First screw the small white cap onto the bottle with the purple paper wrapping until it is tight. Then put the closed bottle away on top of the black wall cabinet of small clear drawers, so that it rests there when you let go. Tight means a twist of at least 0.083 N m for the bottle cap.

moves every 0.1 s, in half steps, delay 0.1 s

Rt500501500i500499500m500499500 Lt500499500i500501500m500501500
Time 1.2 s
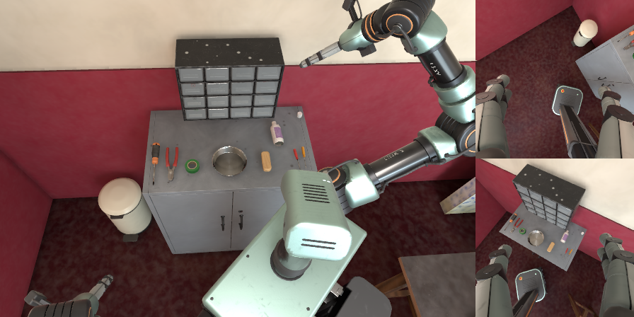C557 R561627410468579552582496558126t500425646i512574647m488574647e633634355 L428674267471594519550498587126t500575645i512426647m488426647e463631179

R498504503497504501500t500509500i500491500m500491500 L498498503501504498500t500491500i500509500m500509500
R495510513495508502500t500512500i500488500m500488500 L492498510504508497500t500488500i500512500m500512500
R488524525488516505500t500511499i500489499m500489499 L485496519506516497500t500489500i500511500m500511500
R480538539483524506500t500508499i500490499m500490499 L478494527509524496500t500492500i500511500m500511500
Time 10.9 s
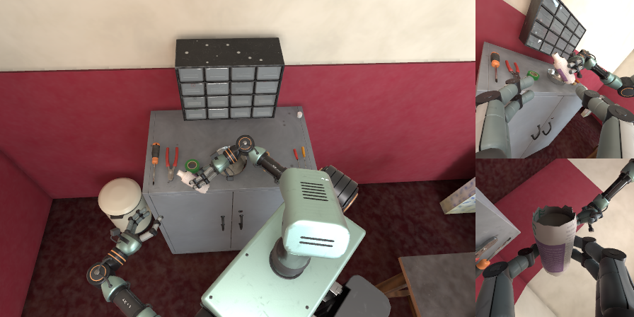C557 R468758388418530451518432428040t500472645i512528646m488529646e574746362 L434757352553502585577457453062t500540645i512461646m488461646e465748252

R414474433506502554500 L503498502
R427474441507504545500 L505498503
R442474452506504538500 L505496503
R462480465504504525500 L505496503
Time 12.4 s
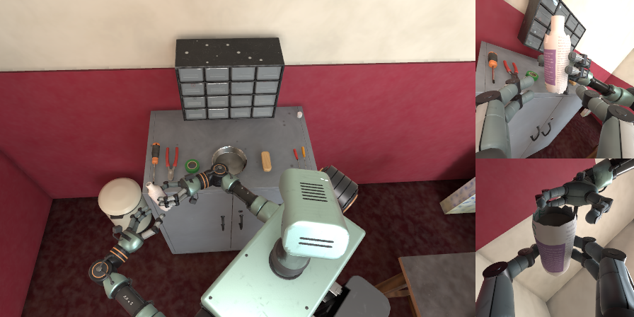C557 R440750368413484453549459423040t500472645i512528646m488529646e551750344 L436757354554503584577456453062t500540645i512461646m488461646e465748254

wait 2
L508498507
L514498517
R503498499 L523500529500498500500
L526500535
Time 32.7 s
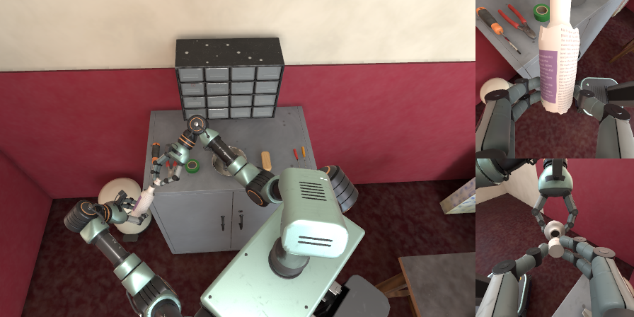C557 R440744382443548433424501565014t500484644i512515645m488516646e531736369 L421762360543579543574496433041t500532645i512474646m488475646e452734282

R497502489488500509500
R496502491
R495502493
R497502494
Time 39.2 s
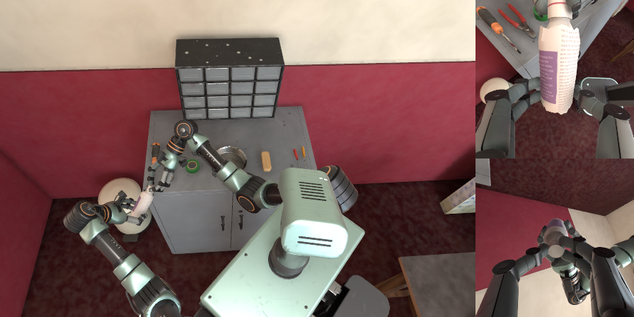C557 R434746376448560439557472423014t500484645i512514645m488516645e523734362 L420762359543579543574496433041t500532645i512475646m488475646e452734282

R502500497457548451500
R502498497458548452500
R502500497458548452500
R502500497464544457500
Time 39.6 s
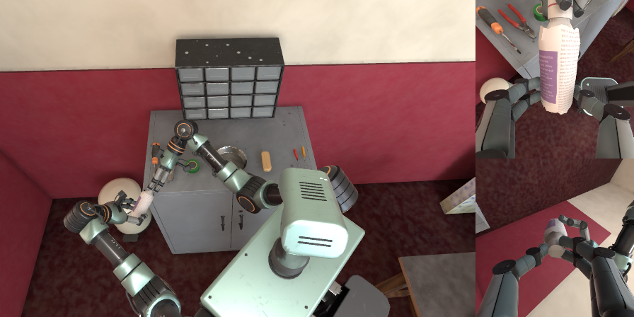C557 R434746376448561439513436424014t500484644i512514645m488516645e523734362 L420762359543579543574496433041t500532645i512475646m488475646e452734282

R502500497469536465500
R502498497473530471500
R502498497474528472500
R501500498475530470500
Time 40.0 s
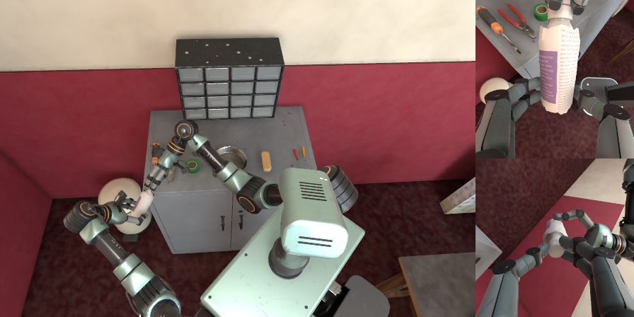C557 R434746376448560439479422441014t500484644i512514645m488516645e523734362 L420762359543579543574496433041t500532645i512475646m488475646e452734282

R502500497475530470500
R502498497479524477500
R502498497485516485500
R501498498490512490500
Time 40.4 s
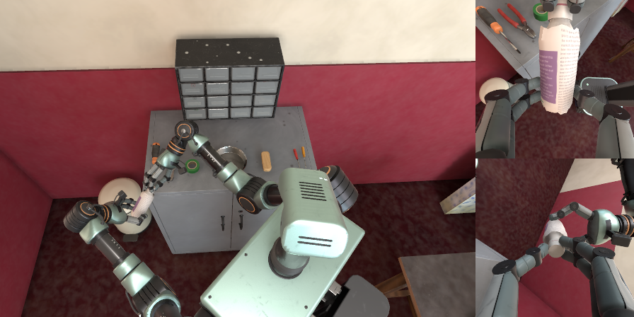C557 R434746376448560439455421459014t500484644i512514645m488516645e523734362 L420762359544579542574495433041t500532645i512475646m488475646e452734282

R499500497491510491500
R502500497491510491500
R502498497491510491500
R502498497491510491500t500527486i500483493m500476489
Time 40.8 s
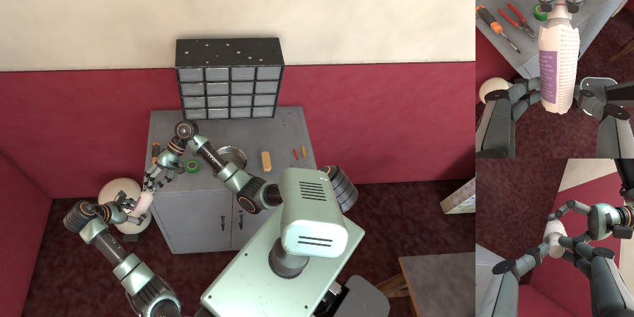C557 R434746375448560439447422468014t500484644i512513645m488516645e523734362 L420762359544579542574495433041t500532645i512475646m488475646e452734282

R499498497490510490500
R499500497491510488500
R501500498492510489500
R501498498503498504500 L501498498500500500500
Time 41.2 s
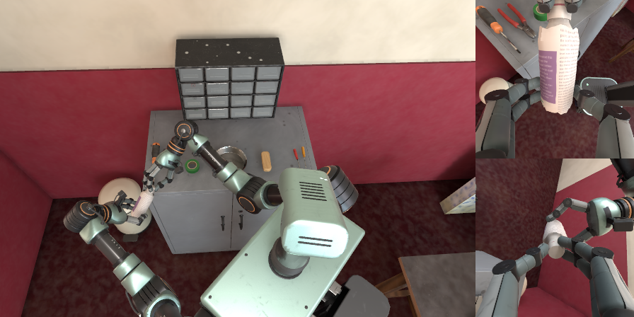C557 R434746375449560439439424476014t500484644i512512645m488516646e523734362 L420762359544579542574495433041t500532645i512474646m488475646e452734282

hold
hold
hold
hold
R502498497496504495500
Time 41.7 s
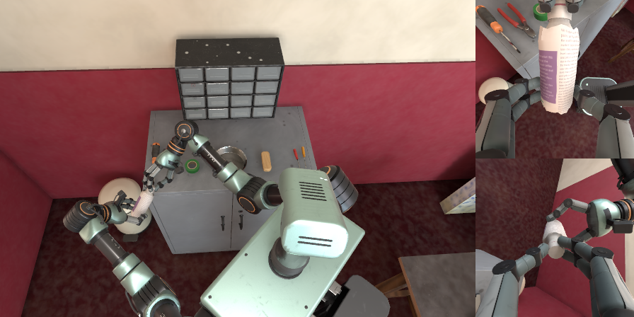C557 R434746375448560439442423474014t500484644i512512645m488517646e523734362 L420762359544579542574495433041t500532645i512474646m488475646e452733282

R502498497491508491500
R503498499493508492500
R503498499
Rt500527485i500486494m500475488
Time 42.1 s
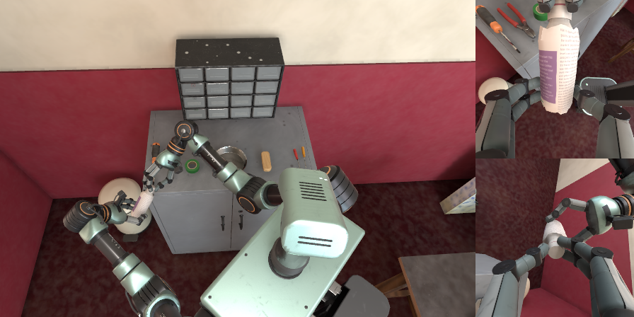C557 R434746375448560439438425479013t500484644i512512645m488517646e523734362 L420762359544579542574495433041t500532645i512474646m488475646e452733282

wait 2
Rt500514494i500493497m500486495
Rt500499500i500499500m500499500
Rt500498500i500501500m500501500
Rt500498500i500503500m500502500
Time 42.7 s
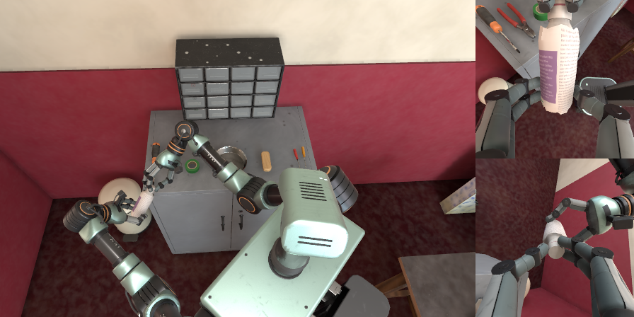C557 R434746375448560439438425479016t500482645i512512645m488518646e523734362 L420762359544579542574495433041t500532645i512474646m488475646e452733282

Rt500497500i500504500m500503500
R501498498t500492500i500512501m500508500
Rt500483500i500523501m500516500
Rt500482501i500524501m500517500
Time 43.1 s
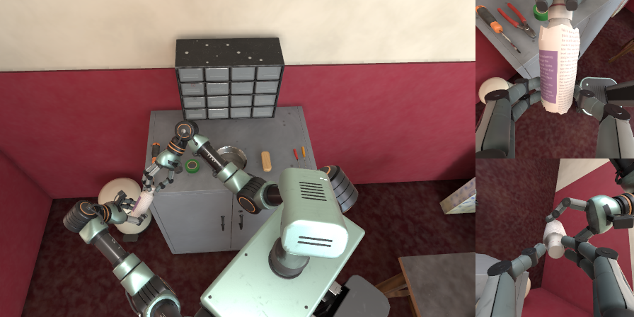C557 R434746375448560439437425479029t500476645i512520646m488524646e523734362 L420762359544579542574495433041t500532645i512475646m488475646e452734282

Ri500515500
Ri500506500m500506500
hold
hold
hold
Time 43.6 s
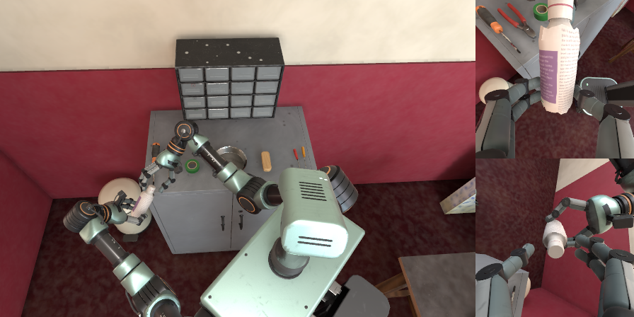C557 R434746375448560439437425479061t500460646i512539646m488538646e523734362 L420762359544579542574495433041t500532645i512475646m488475646e452734282

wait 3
R505494503
R513486510
R524474523
R533462535501498503500
R539464538505488516500
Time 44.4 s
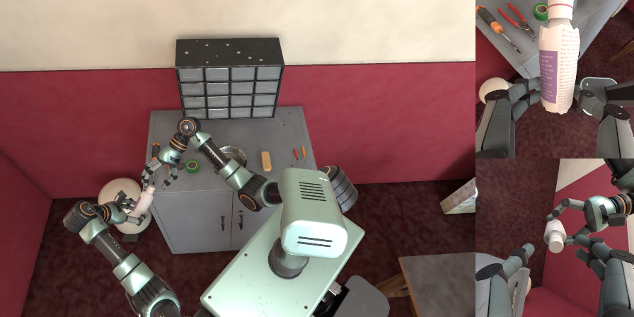C557 R437743378448560439437425479061t500460646i512539646m488538646e524734364 L420762359544579542574495433041t500532645i512475646m488475646e452734282

R535482527512472541500
R529502514518460563500 L503496499503500499500
R521516503523456574500 L504496500505498498500
R519522499526460581500 L506496501508494498500
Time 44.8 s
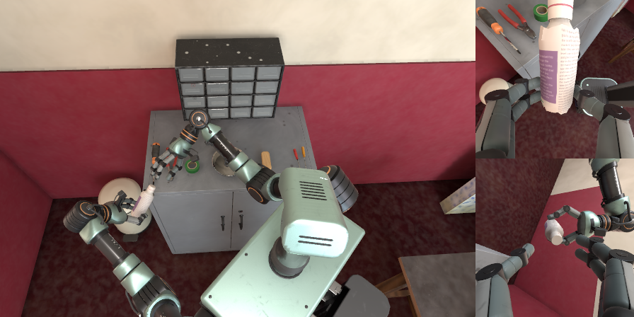C557 R443740384444549433469413462062t500460646i512539646m488539646e531734371 L420762360544579543574496433041t500532645i512475646m488475646e452734282

R518522501529466587500 L507494504512492495500
R521520507531474588500 L510492506516488493500
R522520514534484587500 L511490509521486491500
R525518521535492588500 L514490512525484489500
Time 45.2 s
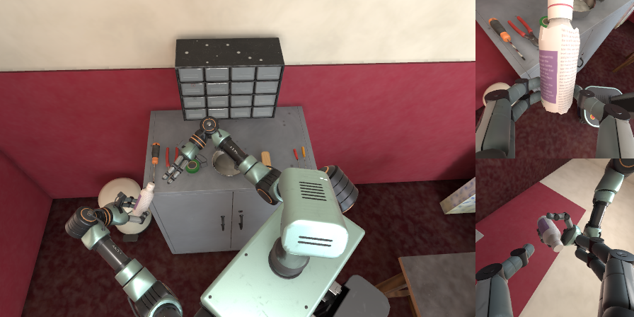C557 R447744385437527427532424444062t500460646i512539646m488539646e540738372 L422761361543573553578498438041t500532645i512475646m488475646e454736279

R527518526539500586500 L514490512527482488500
R512516516539506577500 L514490512527482488500
R485516494536510563500 L514490512527482488500
R459508468524508543500 L512488511525484491500
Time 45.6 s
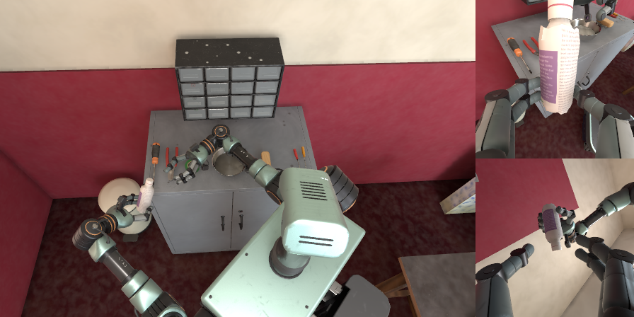C557 R450748389427506432563470429062t500460646i512539646m488539646e548740372 L424758365541558571585502448041t500532645i512475646m488475646e458741272

R446504454 L510492508521486491500
R449500456 L509494505516490493500
R462498465500502500500 L507496504512494495500
R479498479
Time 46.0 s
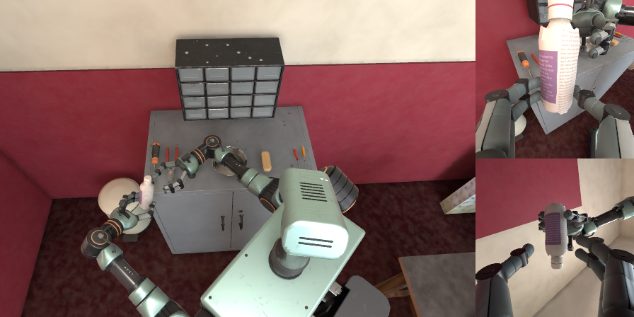C557 R439749381424501435564483425062t500460646i512539646m488539646e542742365 L426757367537546581590504456041t500532645i512475646m488475646e463744268

R492498489 L504498500503498499500
L503496499
hold
hold
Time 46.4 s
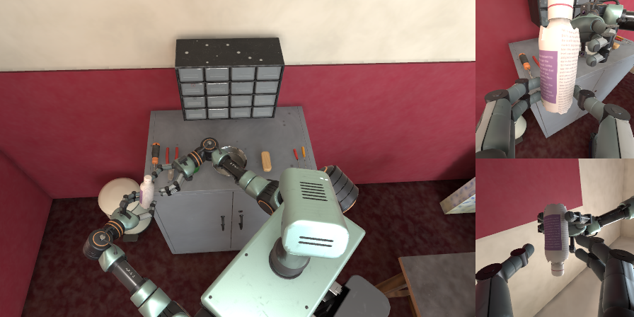C557 R438749380424501435564483425062t500460646i512539646m488539646e540742363 L426757367537544582590504458041t500532645i512475646m488475646e464745267

hold
R495498493
R489498487502498501500 Lt500468489i500525491
R479498477
R474496472
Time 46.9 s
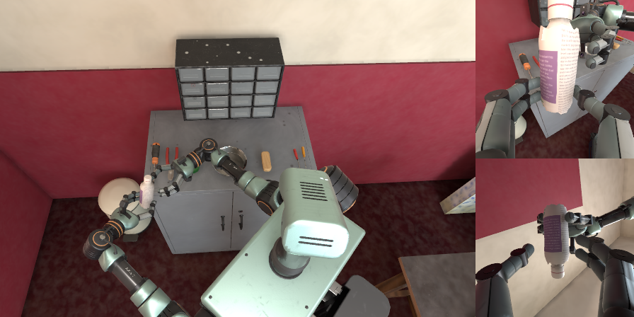C557 R436749378424501435564483425062t500460646i512539646m488539646e539742362 L426757367536544582590504458041t500532645i512475646m488475646e464745267

R473496474502500501500
R479498479
R486498483
R489498487
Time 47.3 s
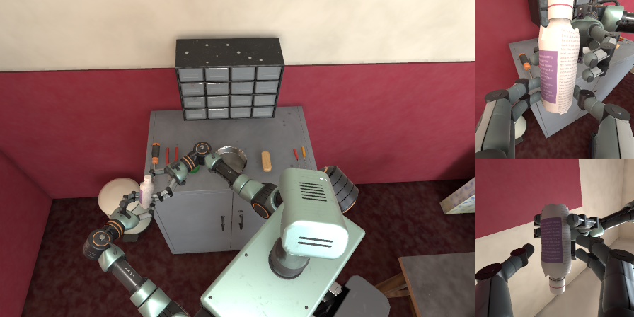C557 R431749374425501434565485425062t500460646i512539646m488539646e535741360 L426757367537544582590504458041t500532645i512474646m488475646e464745267

R495498493
hold
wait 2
R501498498t500505499i500495500m500495500
Rt500505499
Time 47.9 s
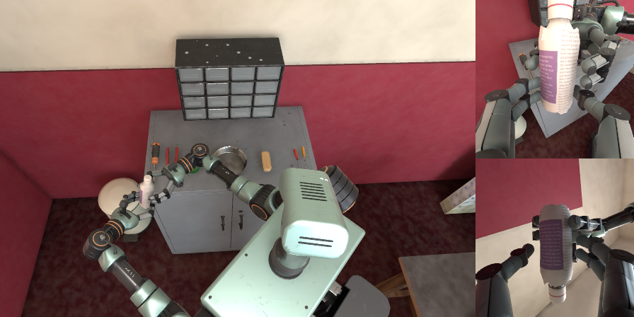C557 R429749372425501434565484425061t500460646i512539646m488538646e534741359 L426757367537544582590504458041t500532645i512474646m488475646e464745267

Rt500505500i500495500m500495500
Rt500504500i500495500m500495500
Rt500504500i500495500m500495500
Rt500504500m500495500
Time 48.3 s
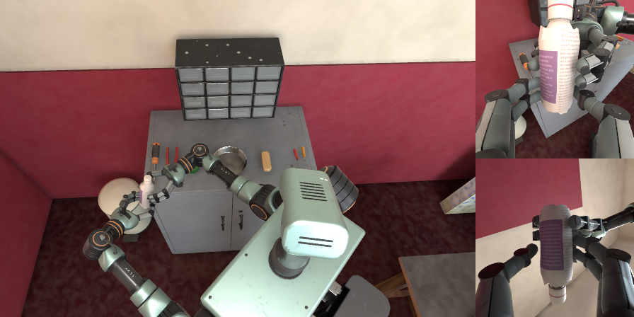C557 R429749372425501434565484425049t500466645i512533646m488532646e534741359 L426757367537544582590504458041t500532645i512474646m488475646e464745267

Rt500504500i500501500m500495500
Rt500504500m500501500
Rt500500501i500499500m500499500
Rt500511497i500490498m500490497
